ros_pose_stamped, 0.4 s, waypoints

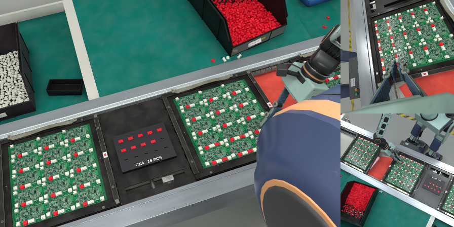R 476 70 58, -15 47 -87, 96 30 0, 8. Base. Camera -141 300 898, 62 4 -78, -1 -100 -6
pose: {position: {x: 0.4755, y: 0.0703, z: 0.0578}, orientation: {x: -0.574, y: -0.777, z: -0.152, w: 0.208}}
gripper: {position: 0.0080}
base: {forward: 0.0000, left: 0.0000, turn_left: 0.000}

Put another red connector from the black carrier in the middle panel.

pose: {position: {x: 0.4753, y: 0.0729, z: 0.0568}, orientation: {x: -0.578, y: -0.783, z: -0.135, w: 0.184}}
gripper: {position: 0.0062}
base: {forward: -0.0004, left: 0.0000, turn_left: 0.000}
